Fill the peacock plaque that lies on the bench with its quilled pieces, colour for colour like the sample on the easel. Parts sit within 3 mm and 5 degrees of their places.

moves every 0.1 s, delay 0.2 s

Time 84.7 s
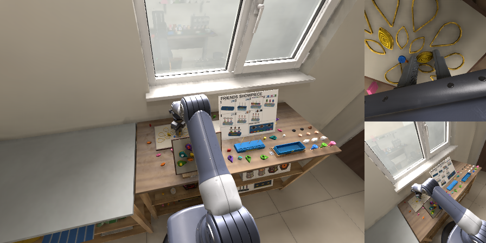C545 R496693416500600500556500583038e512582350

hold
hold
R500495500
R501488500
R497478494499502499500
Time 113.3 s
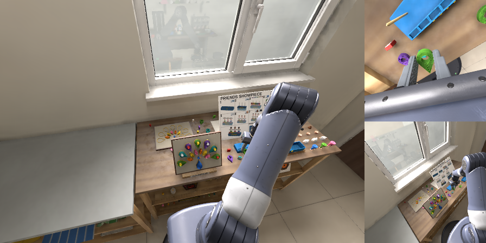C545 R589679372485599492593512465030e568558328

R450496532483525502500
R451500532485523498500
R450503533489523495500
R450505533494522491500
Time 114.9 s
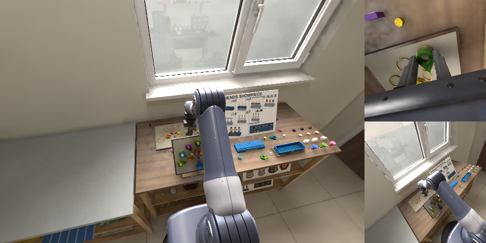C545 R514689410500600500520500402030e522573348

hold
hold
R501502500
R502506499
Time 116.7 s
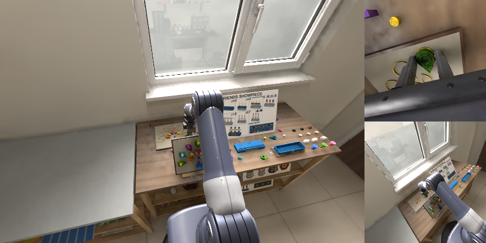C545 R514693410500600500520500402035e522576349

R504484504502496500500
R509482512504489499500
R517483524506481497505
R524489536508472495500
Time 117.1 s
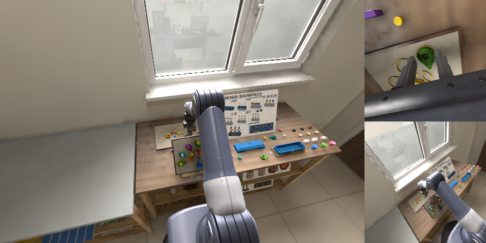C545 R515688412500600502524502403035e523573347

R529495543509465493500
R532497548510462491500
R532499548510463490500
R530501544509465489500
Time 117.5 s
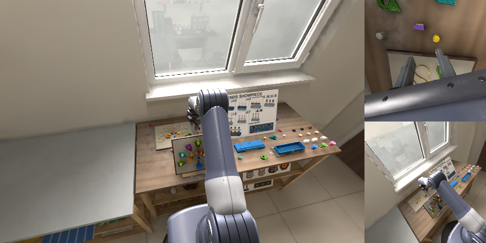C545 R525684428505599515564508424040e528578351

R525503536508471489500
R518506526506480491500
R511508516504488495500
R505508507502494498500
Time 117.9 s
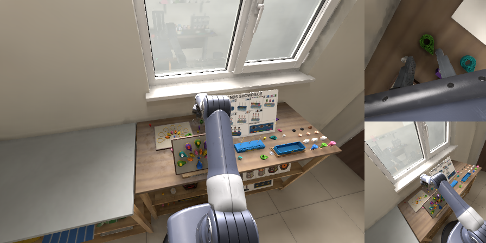C545 R537685446509595530593503463040e533588355

R502504502501498499500
hold
R500500500
R500500499500500500500
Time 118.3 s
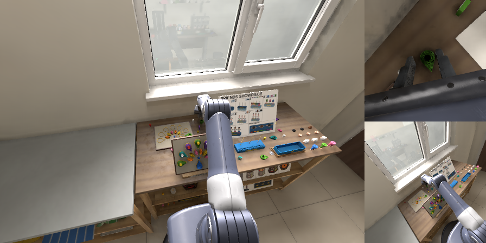C545 R539688449510594533596500471040e533591356

hold
R500501499
R501506499
R501511499
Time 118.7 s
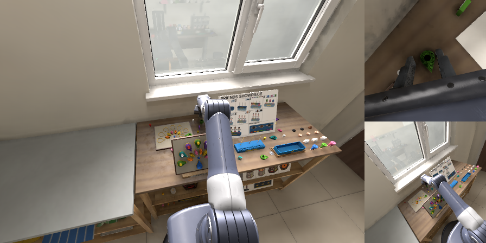C545 R539688449510594533596500471040e533591356

R501514499
R500512499
R500508499
R500503499
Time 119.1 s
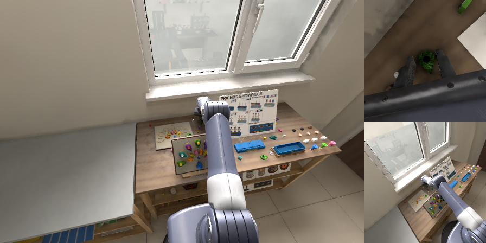C545 R539694449510594533596500471040e533595357

hold
hold
R500499499500499500485
hold
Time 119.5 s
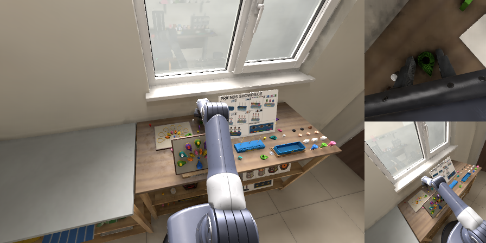C545 R539695449510594533596500471040e533595357

hold
hold
hold
R501500500500500500493
R501500500500500500504
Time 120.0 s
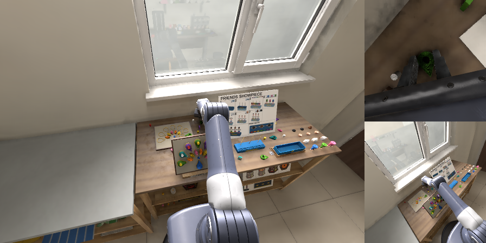C545 R539695449510594533596500472030e533595357

R500500499
hold
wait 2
R500492499
R498483498
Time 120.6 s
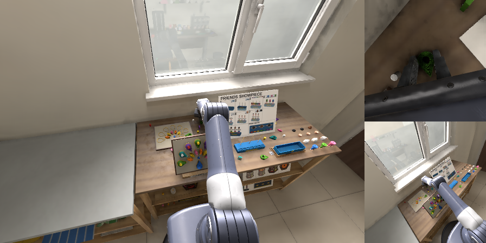C545 R539695449510594533596500472030e533595358

R485472495500497500500
R470469490500493500500
R454476485499488500500
R443487482499485500500
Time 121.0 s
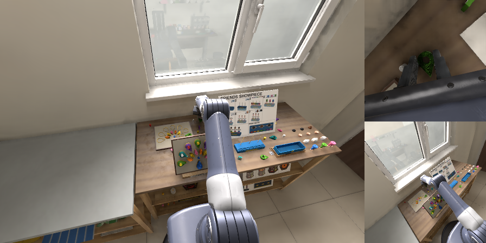C545 R533685447508594533597500477030e530586355

R437495480500484500500
R439499480500485501500
R439501480500485501500
R441503480500485500500
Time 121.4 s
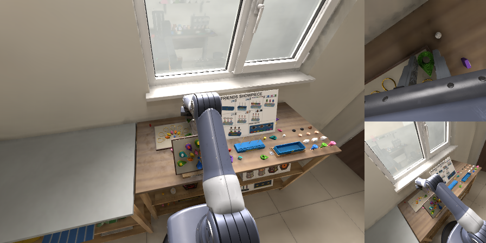C545 R507682439500594534600500499030e519579350

R451507483500487500500
R466510489501491501500
R481510493500495501500
R492508496
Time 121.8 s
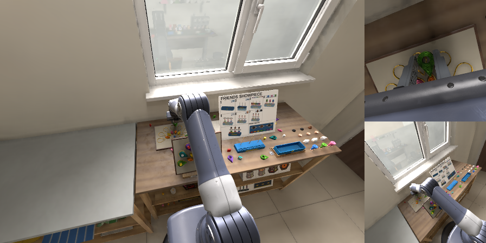C545 R486685432494594534598500518030e509579348

R499504499
hold
hold
hold
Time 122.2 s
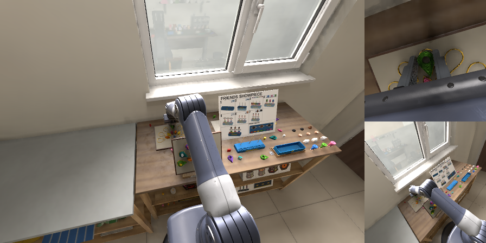C545 R483688432493594533598500520030e508580348

R501503500
R501506500
R501507500
R501505500
R501504499
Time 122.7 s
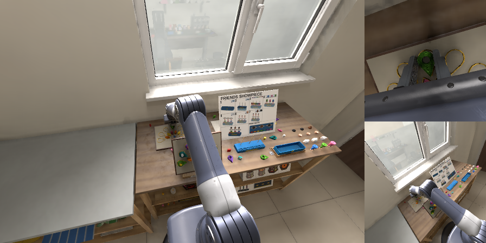C545 R483690432493594533598500519030e508582349

R501503499
hold
hold
R500500500500500500515
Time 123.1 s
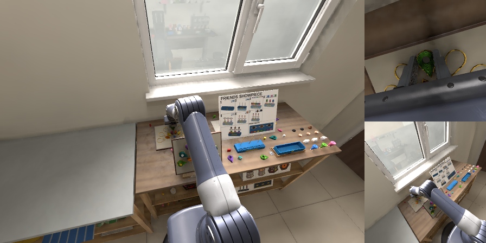C545 R483692432493594533598500519030e508583349

R500500500500500500505
hold
hold
R501497499
R501493499
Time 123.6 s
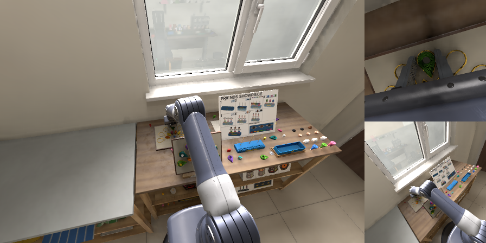C545 R483692432493594533598500519035e507583349

R502489499
R507490497
R516492495
R529488491499499500500
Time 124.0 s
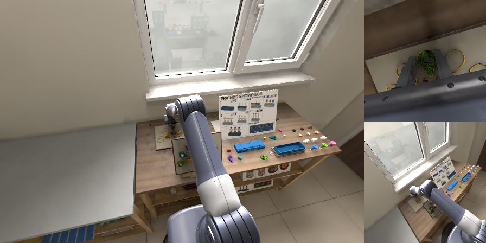C545 R484689432493594533598500519035e508581348

R541483486498497499505
R550479482496496499500
R554478480494495499500
R555478479492493499500
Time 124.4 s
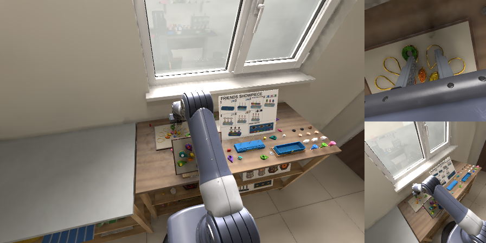C545 R498683427493595531597500522040e518571345

R555478477491492500500
R554480477490493502500
R555481477489494504500
R556483477488495506500
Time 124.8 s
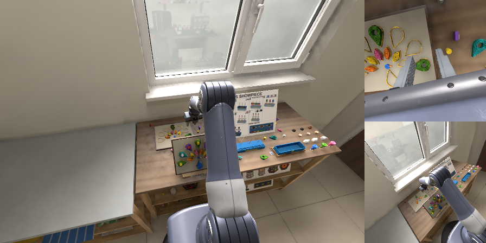C545 R522674418490598519595503532040e532562341

R556486476488496507500
R553491474489499506500
R551496472490501504500
R544503471493503501500
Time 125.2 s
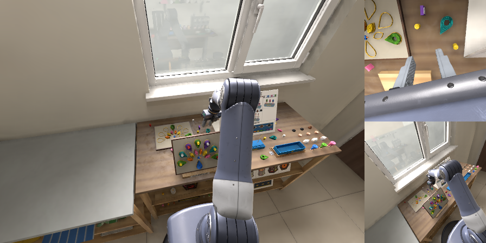C545 R546667408480598501591518537040e547560338

R538510469495506496500
R531519463499508491500
R527526458502509487500
R522530455503509487500
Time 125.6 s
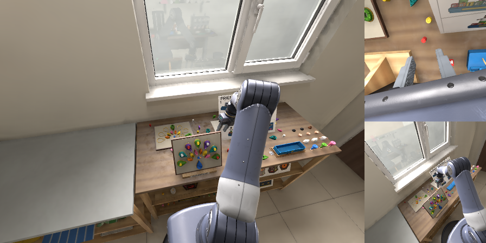C545 R564670394481598494594520529040e555558334

R518532455503507489500
R513528462502504493500
R508522470501502496500
R505514480
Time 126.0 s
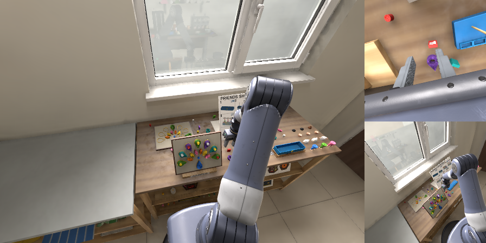C545 R573683375498600499598503518040e557555331

R503507489
R501503496
hold
hold
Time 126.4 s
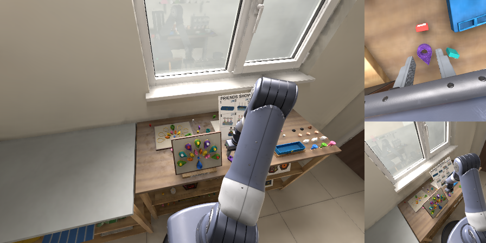C545 R575689368500600500599500517040e559556331

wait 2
R499499499
R499500499
R499500500
hold
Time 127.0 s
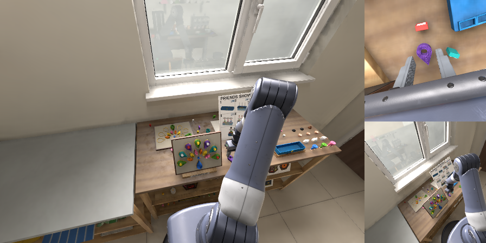C545 R575689368500600500599500517040e559556331

hold
hold
R500504499
R499510499
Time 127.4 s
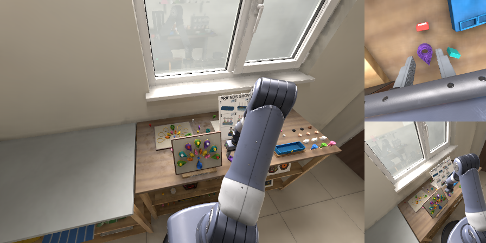C545 R574689368500600500599500517040e559556331

R499513500
R499513500
R499510500
R500505500
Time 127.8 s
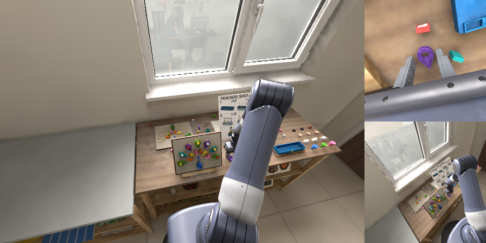C545 R574694368500600499599500517040e560560334

R500502499
hold
hold
R500499500501500500485
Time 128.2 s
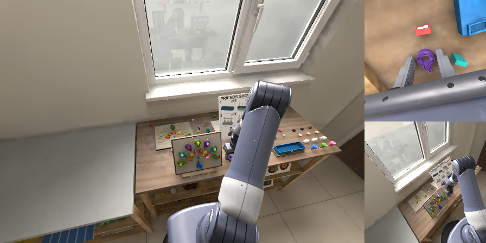C545 R574696368500600500599500517040e560561335

hold
hold
hold
hold
R500500499500500500493
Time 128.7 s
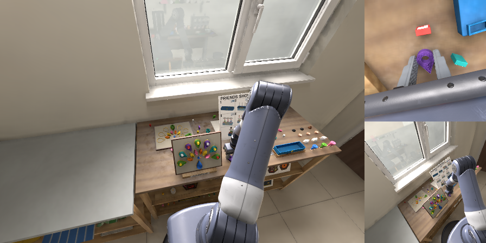C545 R574696368500600500599500517030e560561334

R500500499500500500504
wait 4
R500494499
R500489500
R499485501499500500500
R498483505498500502500
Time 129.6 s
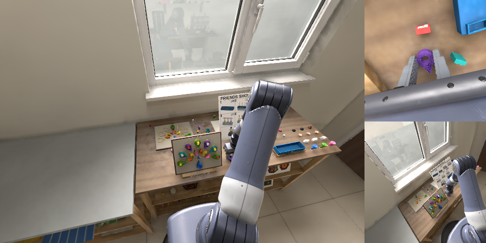C545 R574694368500600500599500517030e560559333

R496478515495501505500
R492473526492503507500
R484472536489506509500
R478476541487508510500
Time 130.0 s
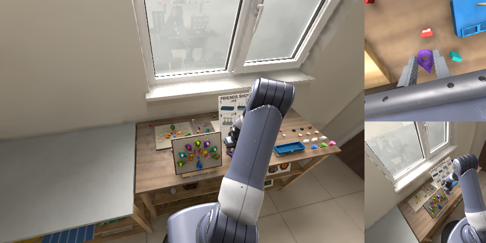C545 R572684375493600493599507514030e557557332

R472481541487509507500
R467485537489510502500
R461490531492510497500
R455494526494509495500
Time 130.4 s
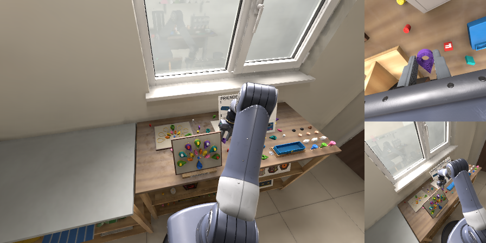C545 R561675392483596477598518499030e553567342

R451498521497505494500
R450500517501501494500
R449502514504495496500
R448504512507488498500
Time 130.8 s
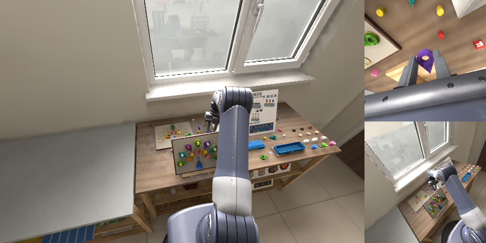C545 R540674402489596473599508490030e540572347

R446507512509481499500
R443508512511475501500
R442510513511472502500
R443511514510471502500
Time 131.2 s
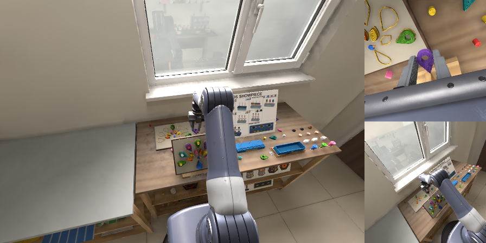C545 R516677408497598483598506518030e525573348

R444512516509474501500
R446513517508478501500
R448513519506482501500
R452513519505487500500
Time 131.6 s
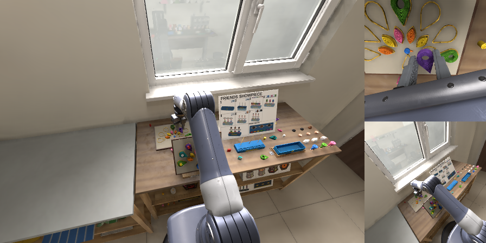C545 R492683415500600495584503554030e511579349

R460511517503492500500
R470508514
R483505510501499501500
R491502505
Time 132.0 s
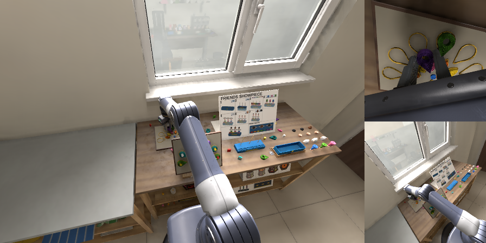C545 R474688423500600499576500565030e502594351

R497500502
hold
hold
hold
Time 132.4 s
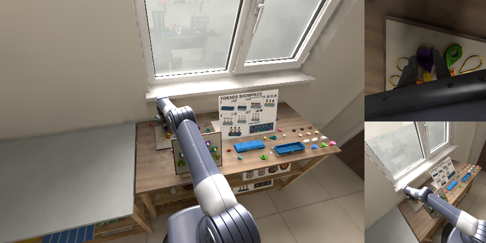C545 R471689425500600500575500566030e500597352

hold
hold
R501498499
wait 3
R501503500
R501507500
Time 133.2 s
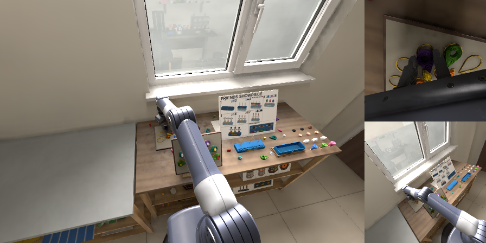C545 R472689425500600500575500566030e501597352

R501507500
R501505500
R501504499
R501503499
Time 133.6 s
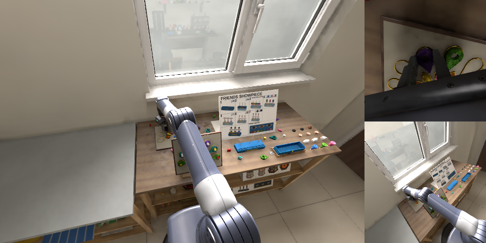C545 R472692425500600500575500566030e500599352

hold
R500500499
hold
hold
hold
